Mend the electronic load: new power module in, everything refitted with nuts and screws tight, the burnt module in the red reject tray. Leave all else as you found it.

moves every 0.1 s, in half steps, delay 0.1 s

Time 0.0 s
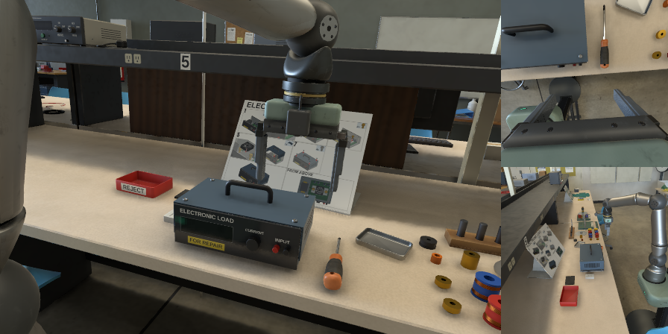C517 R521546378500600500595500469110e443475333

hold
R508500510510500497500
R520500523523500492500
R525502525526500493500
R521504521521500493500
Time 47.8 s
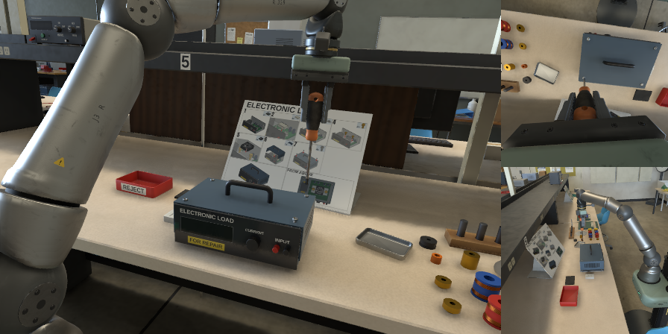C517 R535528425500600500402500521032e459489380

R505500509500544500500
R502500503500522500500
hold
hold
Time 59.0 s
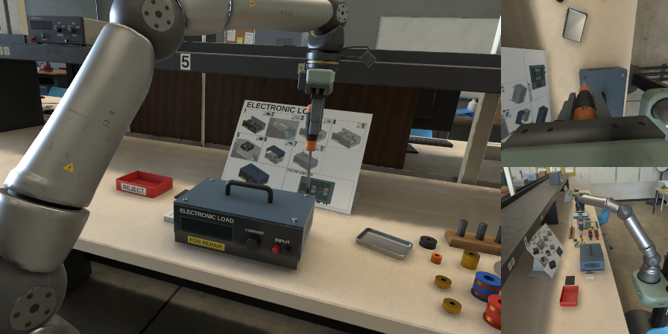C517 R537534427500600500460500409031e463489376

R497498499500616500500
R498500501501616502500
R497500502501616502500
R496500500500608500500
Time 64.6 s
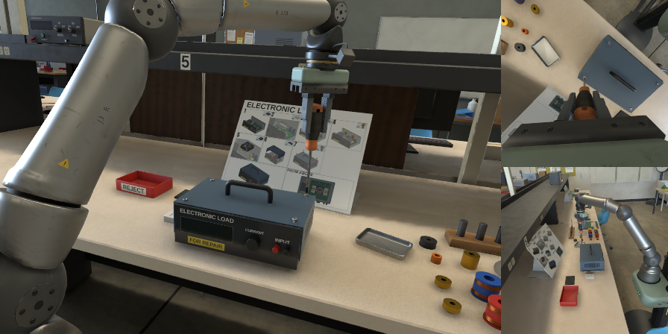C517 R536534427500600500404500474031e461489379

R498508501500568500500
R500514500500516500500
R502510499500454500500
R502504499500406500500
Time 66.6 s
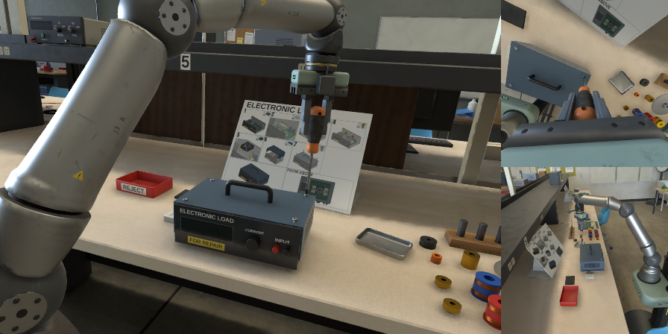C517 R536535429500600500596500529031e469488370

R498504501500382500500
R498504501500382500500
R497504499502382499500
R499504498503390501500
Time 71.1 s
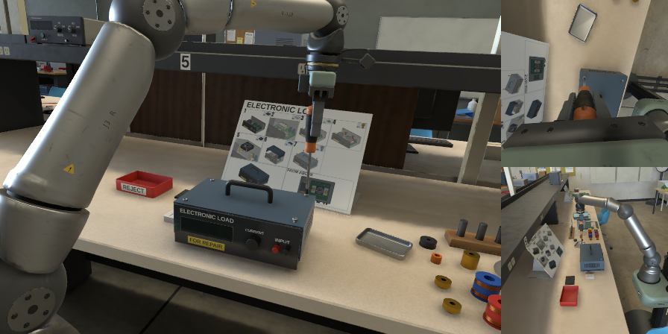C517 R537535427500600500497500400031e464489375

R502504503500382500500
R502504503500380500500
R499504503500380500500
R499504503501382497500
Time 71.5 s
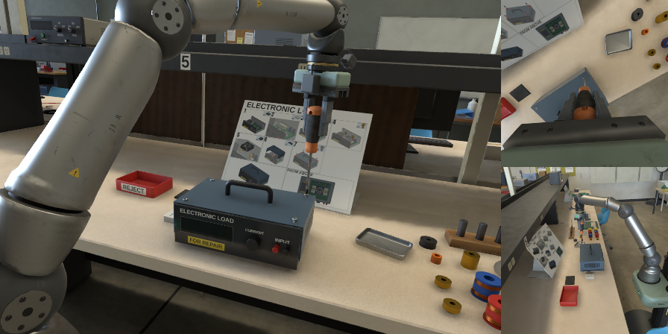C517 R537535428500600500576500435031e467489373

R499504503502382499500
R499504503500380500500
R497504504500380500500
R497504502502382499500
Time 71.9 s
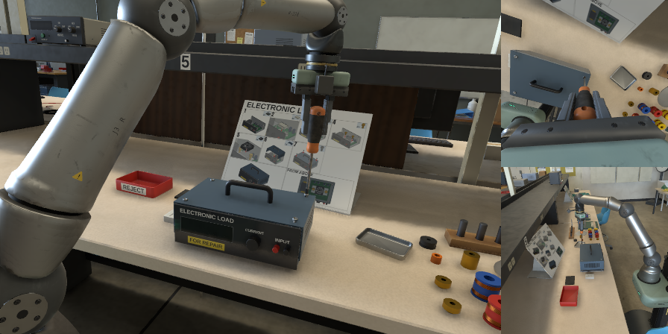C517 R537535428500600500598500518031e469488370

R497504499502382499500
R497504499500380500500
R497504499500380500500
R499504498501390502500
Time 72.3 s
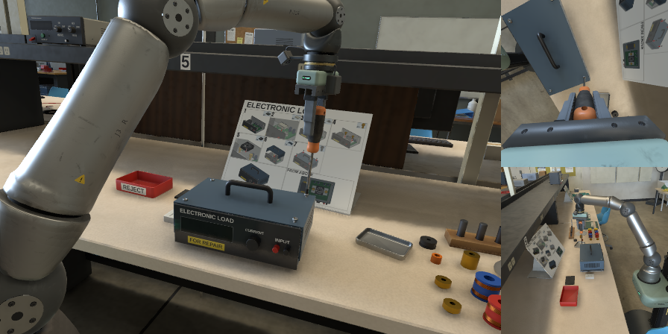C517 R536535428501600500548500588031e470488367

R500504500501430502500
hold
hold
hold
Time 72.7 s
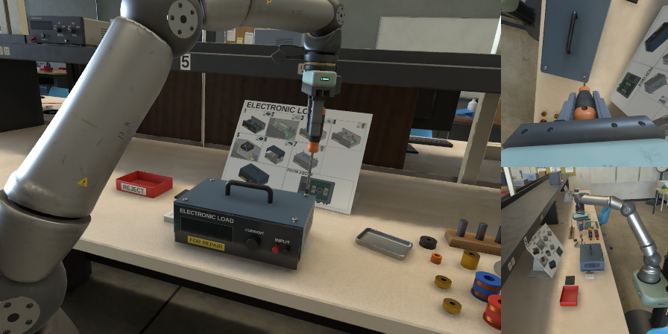C517 R536535428500600500498500600031e471488366

R498496501
R498490501500506500500
R501488502502548499500
R504494503503592501500
R504500503501612502500
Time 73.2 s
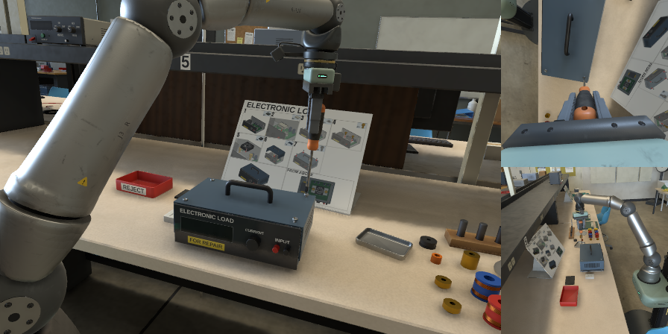C517 R536533428501600500513500599031e471488366

R503502501498616501500
R503500501500616500500
R503498501500616500500
R502498499500616500500
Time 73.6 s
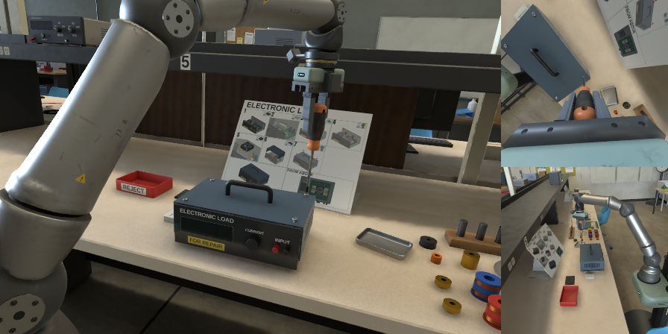C517 R536533429500600500584500554031e469488369

R503500498500618500500
R503500498500618500500
R503500498500616500500
R501500497501616502500
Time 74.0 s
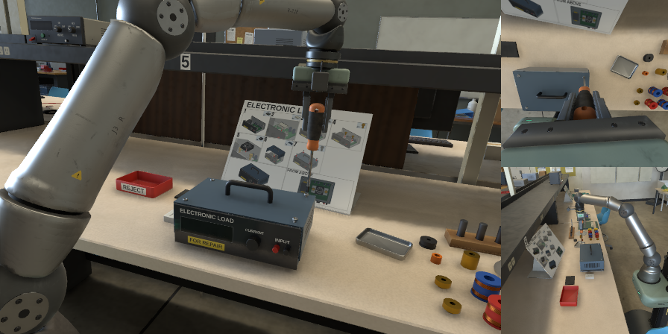C517 R537533428500600500595500468031e468489371

R500498496501616502500
R501500497500616500500
R499500498500616500500
R498500497500616500500
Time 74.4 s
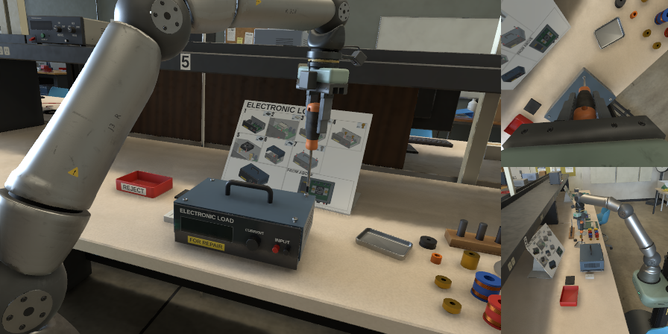C517 R537533428500600500535500406031e466489374

R498500497500616500500
R498500497500618500500
R497500499501618502500e485502518
R497500499501616502500
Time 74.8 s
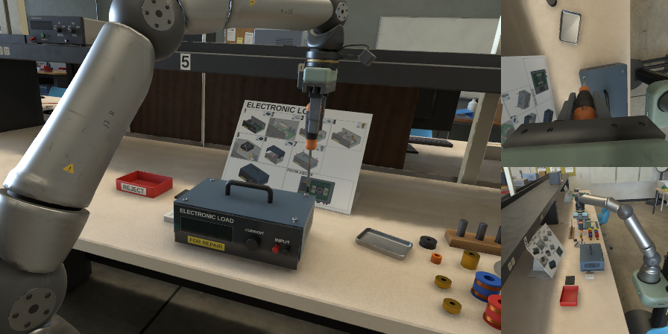C517 R537533427500600500450500414031e463489376

R496500500500616500500
R497498499500616500500
R497500499500608500500
R498508501500568500500
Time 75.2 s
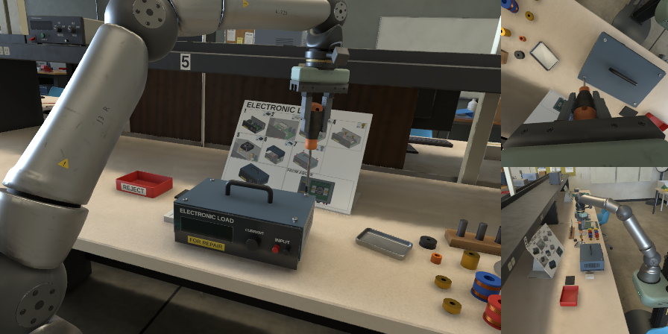C517 R536533427500600501401500484031e460489380

R500514500500516500500
R502510499500454500500
R502506499500406500500
R503504501498386501500
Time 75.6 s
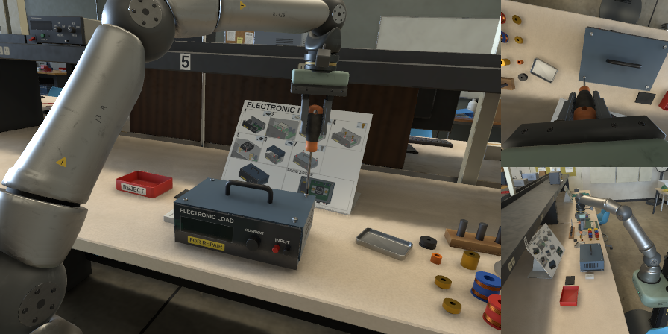C517 R536535427500600501400500499031e459489380

R504504500498382501500
R504504500500382500500
R503504501500382500500
R504504503499382498500
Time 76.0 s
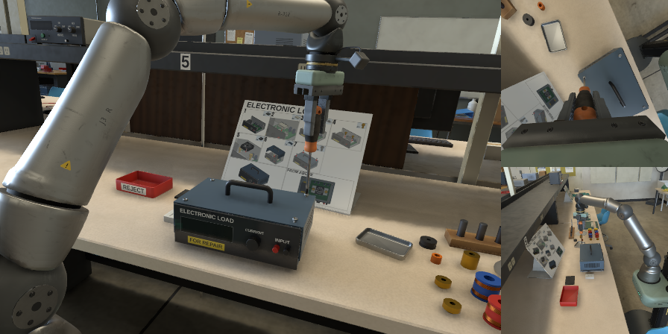C517 R537535427500600501436501423031e462489377

R504504503499380498500
R504504503500380500500
R502504503500382500500
R500504504499382498500
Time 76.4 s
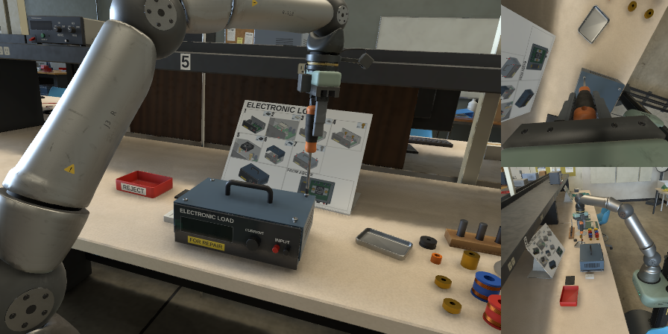C517 R537535427500600501520501402031e465488374

R500504504499382498500
R500504504500382500500
R499504503500382500500
R499504503500380500500
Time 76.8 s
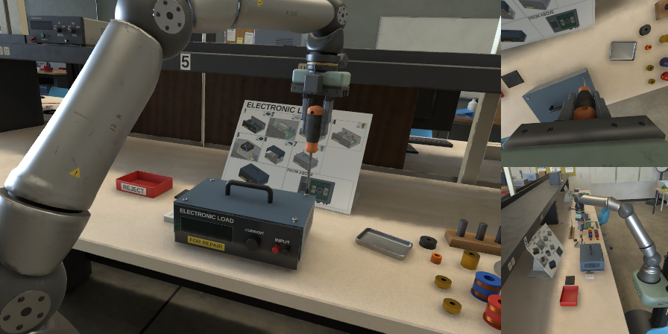C517 R537535428500600500588500453031e467488372

R498504501500380500500
R498504501502382499500
R496504500502382499500
R498504501500382500500
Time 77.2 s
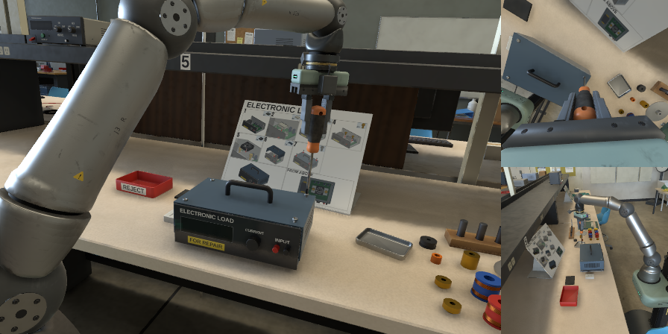C517 R536535428500600500592500539031e469488369

R498504501500382500500
R497504499500382500500
R496504497502380499500
R499504498500380500500
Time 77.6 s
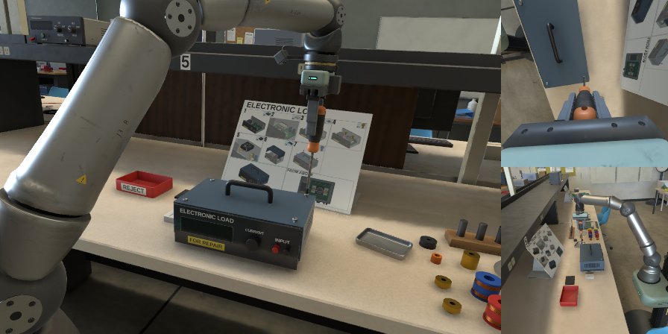C517 R536535428500600500529500596031e470488367

R499504498500390500500
R500504500501432502500
R500504500501474502500
hold
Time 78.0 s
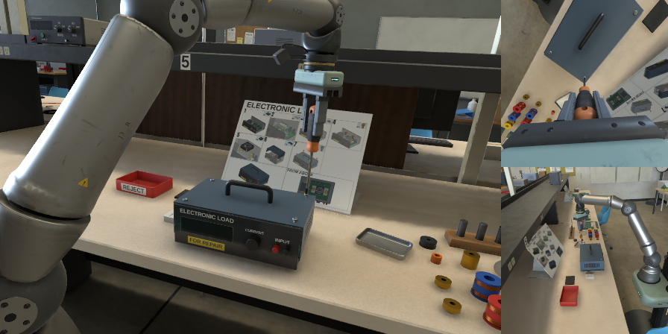C517 R535535428501600500457500590031e472487364

hold
R500490500
R498478501500504500500
R490478503500524500500
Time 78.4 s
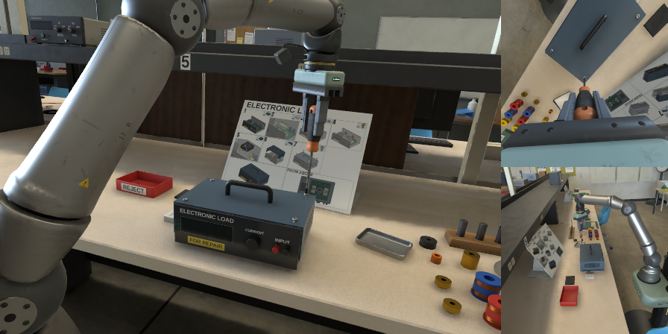C517 R536534428500600500455500589031e472487364

R482486505500548500500
R471492509500576500500
R463494511500598500500
R459494513500608500500
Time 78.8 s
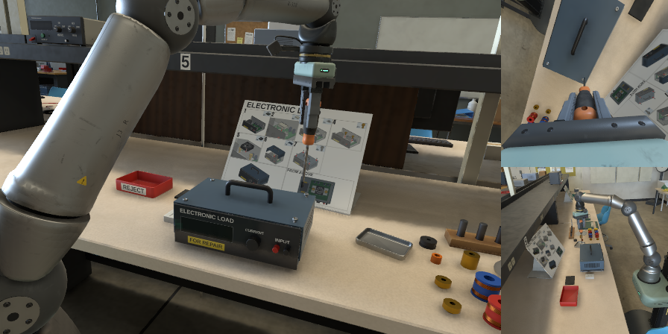C517 R532531429500600500489500599031e469486365

R461496512501610502500
R459494513501610502500
R459494513500610500500
R459494513500610500500
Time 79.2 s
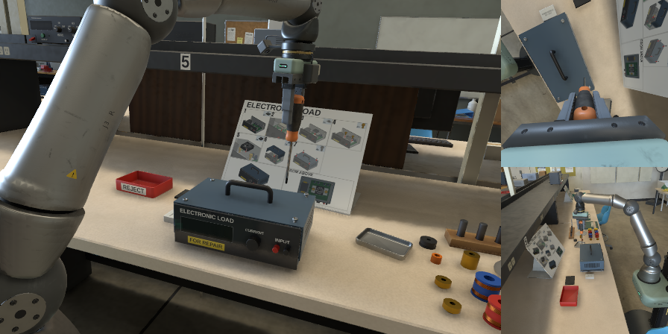C517 R523530432500600500566500575031e462484366

R461496512500608500500
R461496512500610500500
R459496513499610503500
R459496513501610502500
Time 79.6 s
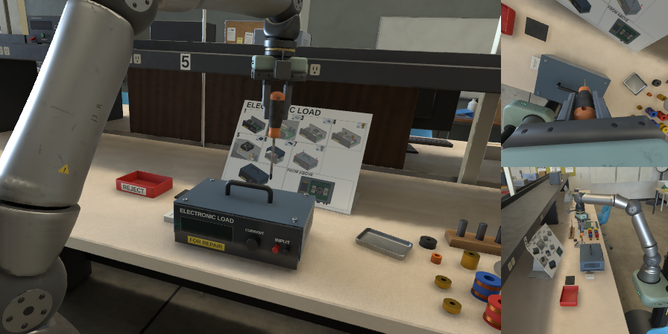C517 R514529435501600500600499502031e456482366

R461496512500610500500
R458496512500610500500
R461498512501610502500
R461500512501610502500
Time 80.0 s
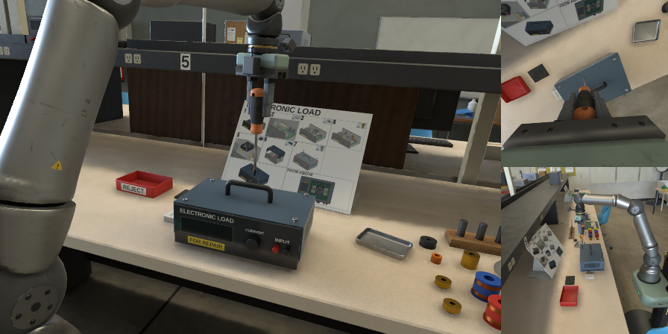C517 R505528438500600500568500427031e451480366

R459500513500610500500
R459498513500610500500
R461500512501610502500
R461500512501610502500
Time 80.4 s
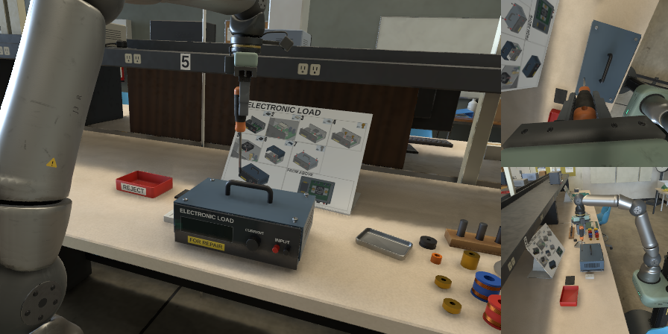C517 R496528440500600500491500400031e446479366

R459500513500610500500
R459500513500610500500
R461500512500610500500
R463498511501606502500
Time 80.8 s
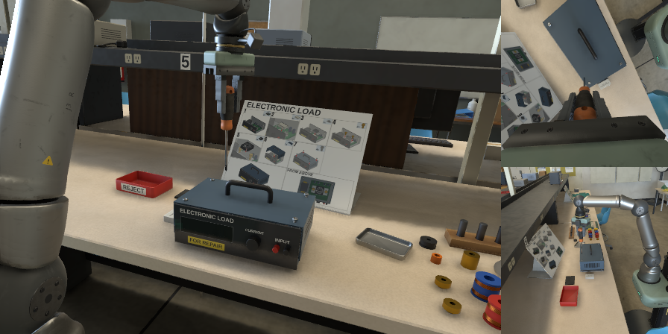C517 R488528443500600500420501440031e442479366

R465498511501596502500
R473500508500572500500
R483500507500546500500
R493500504500522500500
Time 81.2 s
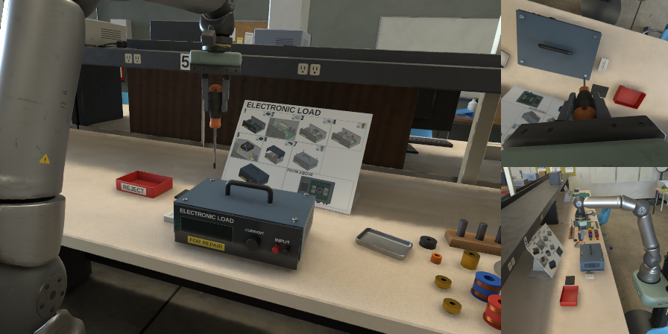C517 R480528446500600501400500505031e439478365

hold
R500500500500502500500
hold
hold
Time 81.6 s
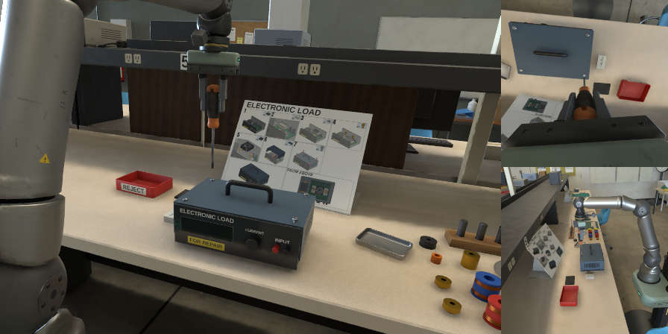C517 R479528446500600500401500515031e438478366

R499512498
R501524497498498501500
R500528500
R500524500
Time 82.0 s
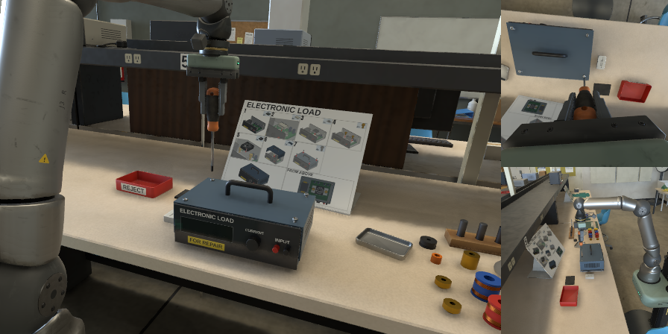C517 R479531446500600500401500515031e438478365

R500522500
R500518500500492500500
R502512499500452500500
R501506497498408501500
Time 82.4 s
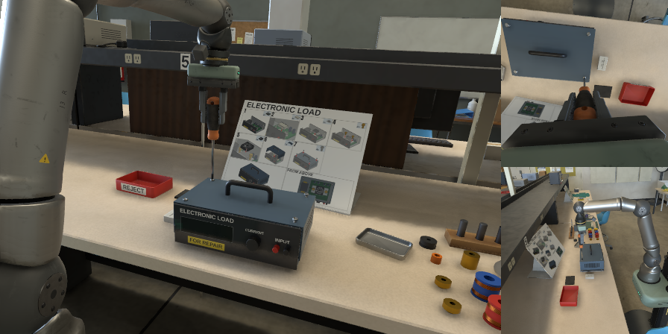C517 R480535446500600500401500512031e438478365

R502506499498386501500
R502506499498382501500
R504506500498382501500
R503506501498382501500
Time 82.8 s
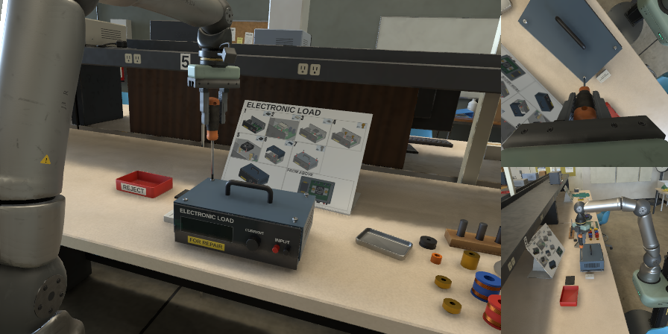C517 R480535446501600501421501439031e440478364

R503506501498382501500
R502506503497382499500
R502506503497382499500
R502506503498382501500
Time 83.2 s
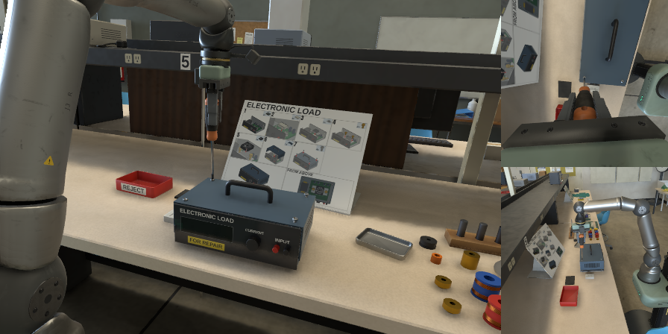C517 R480535446500600501497501400031e441478364

R501506502500382500500
R499506503500382500500
R499506503499382498500
R499506503498382501500
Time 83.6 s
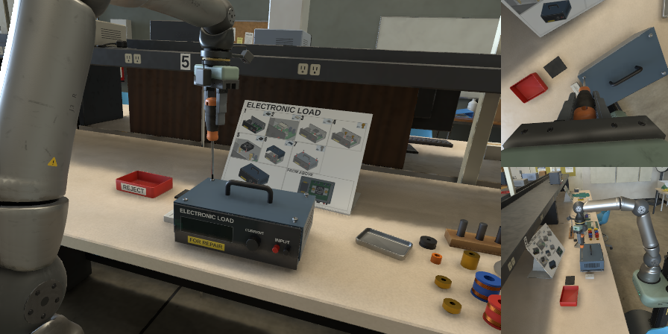C517 R481535447500600500576500435031e443479364

R499506503500382500500
R497506502500382500500
R497506502500382500500
R497506502500382500500
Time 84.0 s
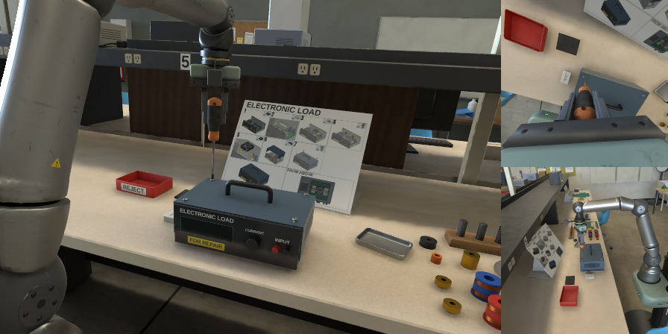C517 R480535447500600500598500518031e445479364

R496506500500382500500
R497506499500382500500
R497506499501382502500
R499506498499382503500
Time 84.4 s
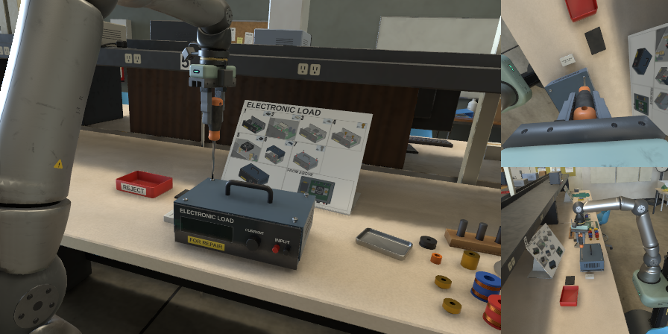C517 R479535447501600500548500588031e446479363

R497506499500382500500
R498506497500390500500
R499506498501430502500
R500506500499476503500
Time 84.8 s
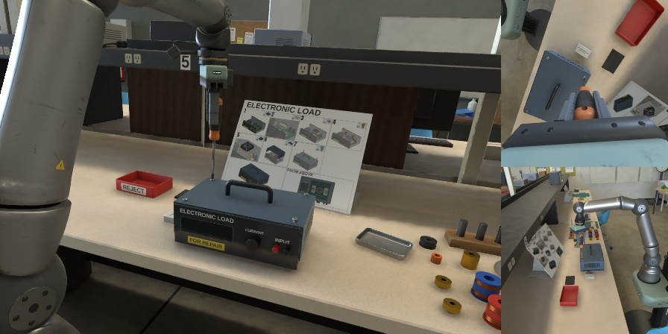C517 R479535447501600500465500594031e447478362

hold
hold
R498496501
R498490501498508501500
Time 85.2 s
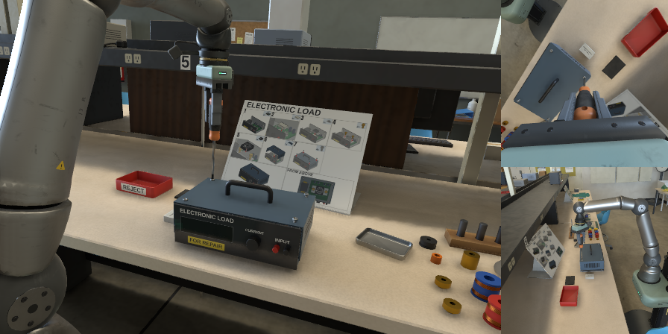C517 R479536447500600500455500589031e447478362

R498490501500548500500
R501496502500592500500
R502498503500612500500
R502498503500616500500
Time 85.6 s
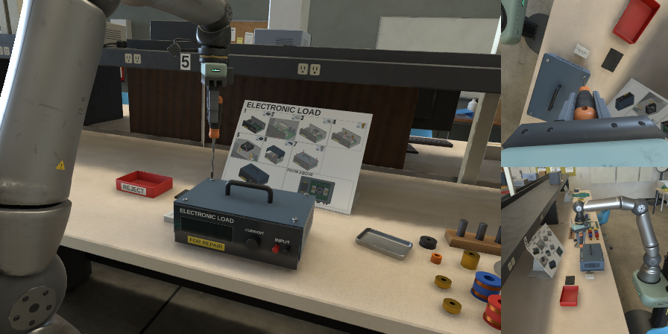C517 R479534447500600500490500599031e447479363

R503498501500618500500
R503500501500616500500
R503500501500616500500
R504500500500616500500
